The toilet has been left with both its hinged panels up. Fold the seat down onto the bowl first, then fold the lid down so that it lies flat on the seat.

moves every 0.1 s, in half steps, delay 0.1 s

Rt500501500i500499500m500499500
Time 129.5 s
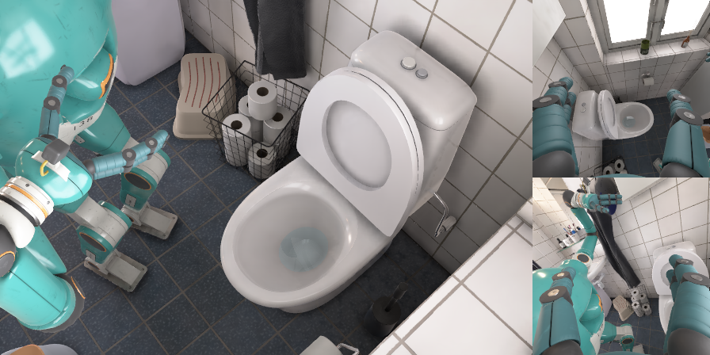C559 R449636360547507588580537454126t500425646i512574647m488574647e414706316 L499609440552549430416515448126t500575645i512426647m488426647e479632535

R513502505500500504500t500509500i500491500m500491500
R532506513501502508500t500512500i500488500m500488500
R555510524502502514500t500511499i500489499m500489499
R576514534502504520500t500508499i500490499m500490499
R587518542502506522500t500506500i500489500m500489500
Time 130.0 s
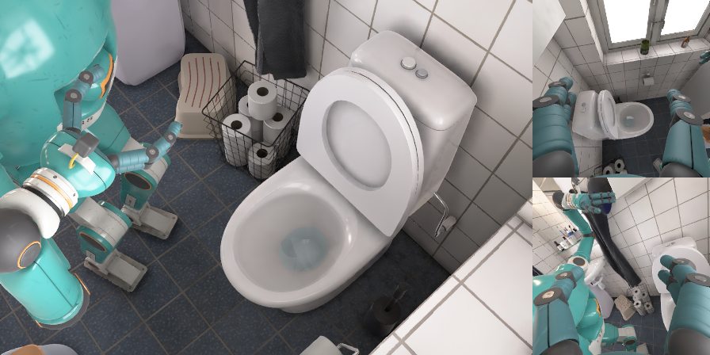C559 R460638365548511587575546453102t500439645i512559647m488559647e418705318 L499609440552549430416515448126t500575645i512426647m488426647e479632535

R592520546504506522500t500506500i500488500m500488500e537494526
R590524548504506522500t500506500i500488500m500488500e538496530
R588526552502508522500t500507500i500488500m500488500e536496530
R587532555502510522500t500508500i500488500m500488500e532498533
R583534555502510520500t500509500i500488500m500488500e530500535
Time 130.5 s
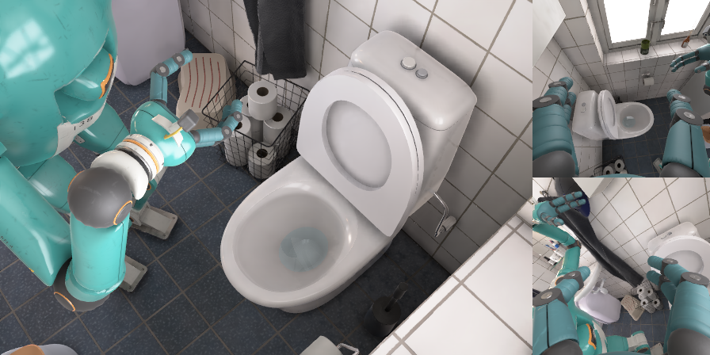C559 R484645378550519585561562450074t500449646i512541647m488541647e427704326 L499609440552549430416515448126t500575645i512426647m488426647e479631535

R581538557502510520500t500509500i500488500m500488500
R579542557502510518500t500509500i500495500m500495500
R575546558502512518500t500509500i500495500m500495500
R573550560500512518500t500512500e523504546
R571552558500512516500t500501500i500499500m500499500e522504548
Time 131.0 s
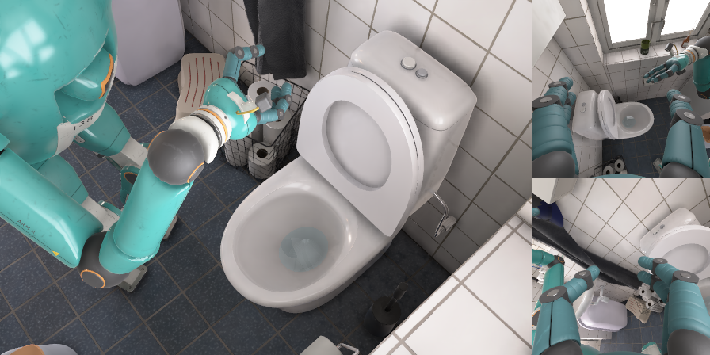C559 R506657394553527580545572446049t500464646i512530647m488530647e434704336 L499609440552549430416515448126t500575645i512426647m488426647e479631535

R569558559500514516500t500508498i500491498m500491498e519506544
R563560557498514518500t500505500i500498500m500498500e517504542
R561562558498514518500e517502546
R559564558498516516500t500505500i500498500m500498500e515500547
R557570556496516519500t500501500i500502500m500502500e515500547
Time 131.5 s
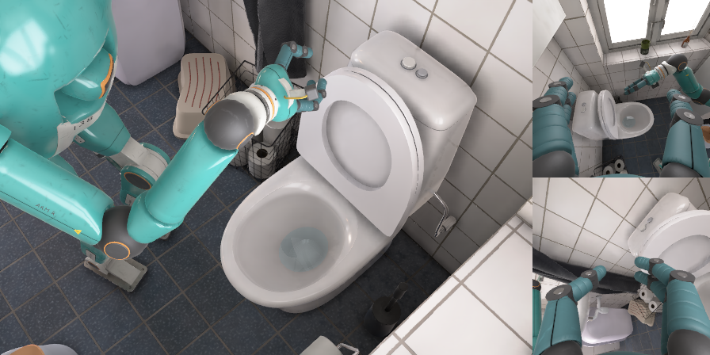C559 R523674410558537573525577441038t500471645i512526646m488526646e439705349 L499609440552549430416515448126t500575645i512426647m488426647e479631535

R554570554496518521500e516496549
R554574552497520523500e518492552
R552568546497522525500
R546562537499524526500
R540548530501526528500
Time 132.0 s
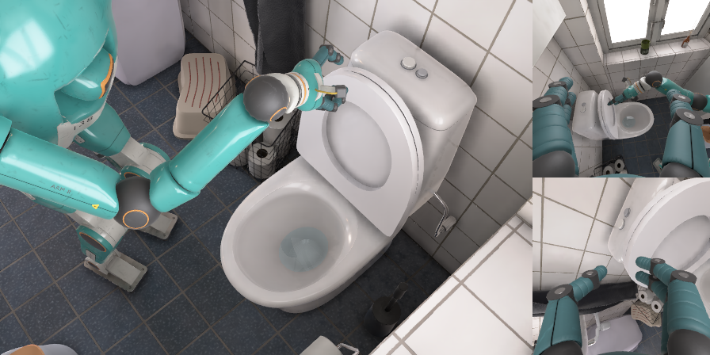C559 R538693423561552560497578437040t500471645i512528646m488528646e444702362 L499609440552549430416515448126t500575645i512426647m488426647e479631535

R533538520501526528500
R528524513501524528500
R523514505503524526500
R520504502505526524500e522464514
R516496498507526523500e524460501
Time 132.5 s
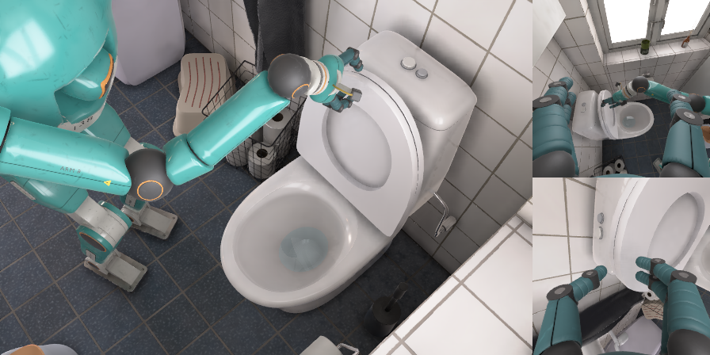C559 R546700426559565548463574444040t500471645i512528646m488528646e450693370 L499609440552549430416515448126t500575645i512426647m488426647e479632535

R512492497506520519500e522462496
R508494497504516516500e516470496
R504496498501510508500e510482499
R502498500
R500498500502500500500
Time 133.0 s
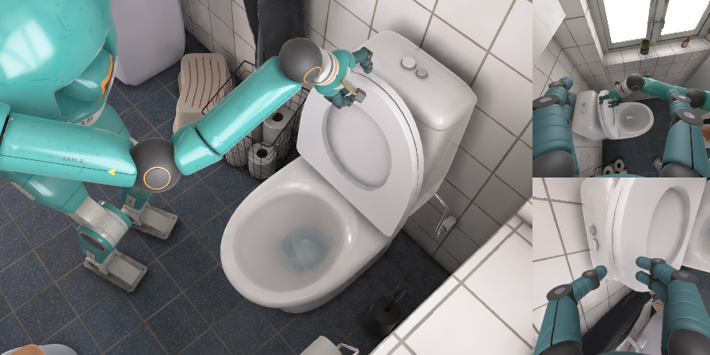C559 R548699425556571543448571452040t500471645i512528646m488528646e453687369 L499609440552549430416515448126t500575645i512426647m488426647e479632535

hold
R500500500
R504508500
R510522497
R511528495
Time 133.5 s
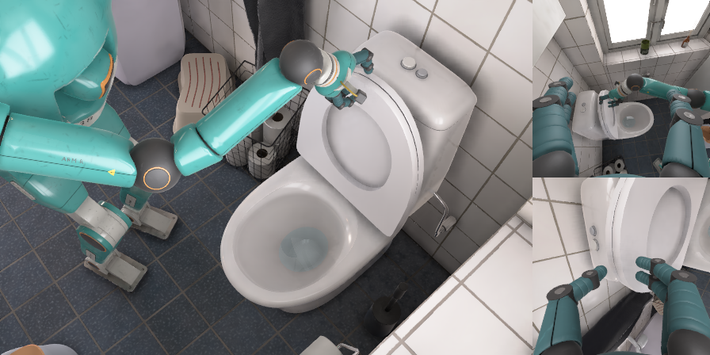C559 R549701425556570543448571453040t500471645i512528646m488528646e453687369 L499609440552549430416515448126t500575645i512426647m488426647e479632535

R506528495
R502524496
R500518496
R498512496
R493508495
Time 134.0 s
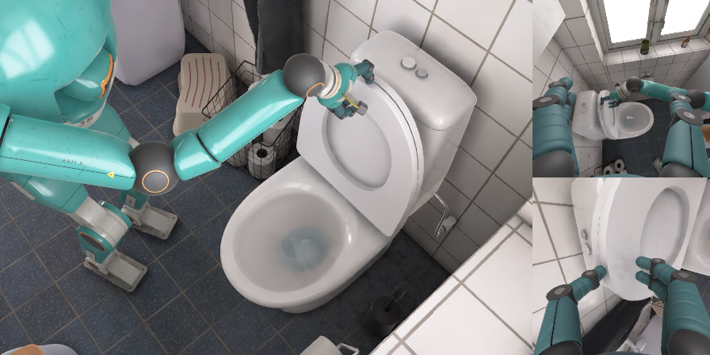C559 R549706424557570544448571453041t500470645i512528646m488528646e452690369 L499609440552549430416515448126t500575645i512426647m488426647e479632535

R489506489502500500500
R482506482502500498500t500502500
R473506475502500498500t500503500
R469506471504500498500
R469508471506502497500t500504499
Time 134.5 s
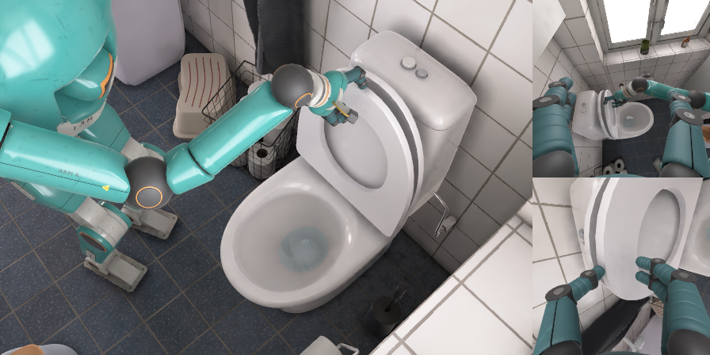C559 R543707419558567545450574454042t500469646i512528646m488528646e448697363 L499609440552549430416515448126t500575645i512426647m488426647e479632535

R469508471504502498500t500504499
R477508478502500498500t500504499e478528486
Rt500504499
R500504496t500504500
hold
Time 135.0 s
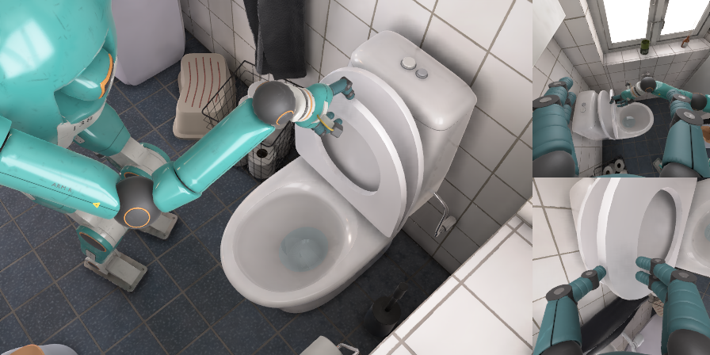C559 R539707415560565547452576456040t500471645i512528646m488528646e443703360 L499609440552549430416515448126t500575645i512426647m488426647e479632535

hold
R500498498
R500488500
R505480506
R509478511t500499500
R516488514t500498500
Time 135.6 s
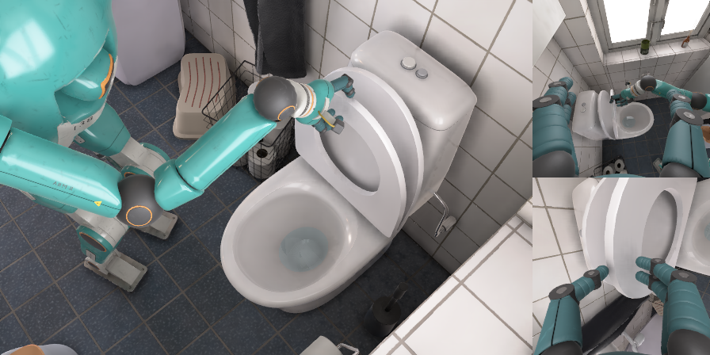C559 R540704416560566546451575456037t500473645i512528646m488528646e445700360 L499609440552549430416515448126t500575645i512426647m488426647e479632535

R520504516t500501500
R515518510t500505500i500496500m500496500
R508528499498500502500
R488530483500500502500t500505500i500496500m500496500
R466522468504500498500i500496500m500496500
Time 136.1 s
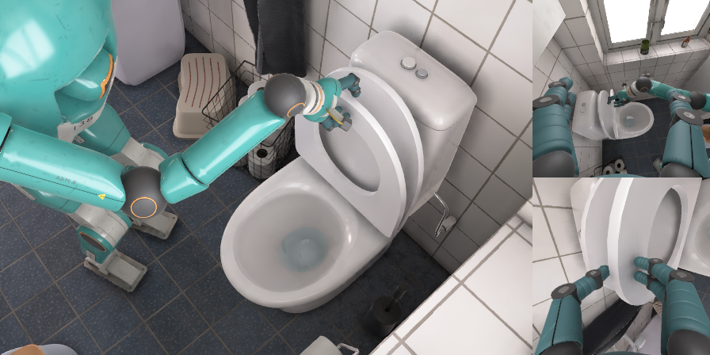C559 R542708417559566546451575456030t500477645i512525646m488524646e445700361 L499609440552549430416515448126t500575645i512426647m488426647e479632535

R446522452507502493500t500499500i500496500m500496500e444564464
R431524441509502491500t500501500i500499500m500499500e427572458
R424530436509500493500t500513496i500493498m500493498e416570453
R425536438509498493500t500524490i500484495m500484495
R425544438507500493500t500526487i500480492m500480492
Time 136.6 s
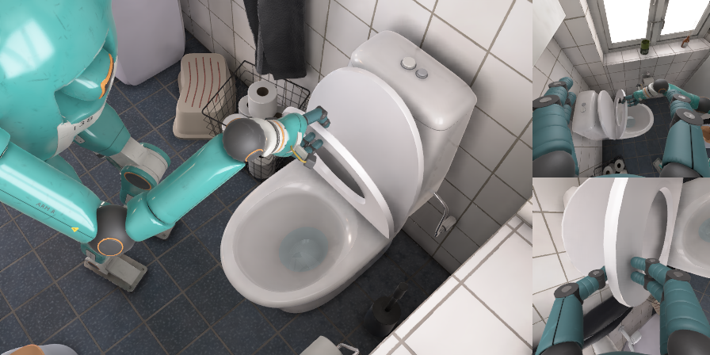C559 R523716402563559551456581462018t500485644i512520646m488520646e425718349 L499609440552549430416515448126t500575645i512426647m488426647e479632535

R427546440507500493500t500517492i500483494m500483494
R429550444509498493500t500512496i500487496m500487496
R431554443509498493500t500508497i500490497m500490497
R433560445509498493500t500505499i500493498m500493498e395528480
R436566449507498493500t500502499i500496499m500496499e398520485
